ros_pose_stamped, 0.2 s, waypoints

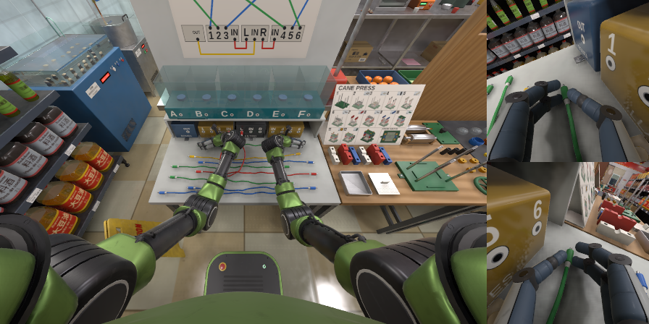R 704 -312 836, 21 -92 -34, -87 -34 37, 8, tips 0 -10 145, 12 20 146, -12 11 145. L 693 222 836, 8 91 -41, 90 -25 -37, 7, tips 0 8 144, 12 -19 147, -12 -13 145. Base. Head 0 55. Camera 106 0 1503, 57 0 -82, 0 -100 0
right_pose: {position: {x: 0.7044, y: -0.3124, z: 0.8357}, orientation: {x: 0.730, y: -0.373, z: 0.368, w: 0.439}}
right_gripper: {position: 0.0080}
right_thumb: {thumb_x: 0.0000, thumb_y: -0.0097, thumb_z: 0.1450}
right_index: {index_x: 0.0115, index_y: 0.0197, index_z: 0.1463}
right_middle: {middle_x: -0.0115, middle_y: 0.0111, middle_z: 0.1452}
left_pose: {position: {x: 0.6931, y: 0.2219, z: 0.8359}, orientation: {x: -0.723, y: -0.425, z: -0.317, w: 0.443}}
left_gripper: {position: 0.0066}
left_thumb: {thumb_x: 0.0000, thumb_y: 0.0076, thumb_z: 0.1445}
left_index: {index_x: 0.0115, index_y: -0.0193, index_z: 0.1469}
left_middle: {middle_x: -0.0115, middle_y: -0.0129, middle_z: 0.1451}
base: {forward: 0.0000, left: 0.0000, turn_left: 0.000}
head: {pan: -0.002, tilt: 0.958}

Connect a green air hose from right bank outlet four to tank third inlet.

right_pose: {position: {x: 0.7043, y: -0.3128, z: 0.8339}, orientation: {x: 0.731, y: -0.374, z: 0.367, w: 0.438}}
right_gripper: {position: 0.0000}
right_thumb: {thumb_x: 0.0000, thumb_y: 0.0016, thumb_z: 0.1403}
right_index: {index_x: 0.0115, index_y: 0.0200, index_z: 0.1462}
right_middle: {middle_x: -0.0115, middle_y: -0.0092, middle_z: 0.1350}
left_pose: {position: {x: 0.6878, y: 0.2218, z: 0.8497}, orientation: {x: -0.723, y: -0.426, z: -0.318, w: 0.442}}
left_gripper: {position: 0.0000}
left_thumb: {thumb_x: 0.0000, thumb_y: -0.0046, thumb_z: 0.1392}
left_index: {index_x: 0.0115, index_y: -0.0191, index_z: 0.1469}
left_middle: {middle_x: -0.0115, middle_y: 0.0072, middle_z: 0.1352}
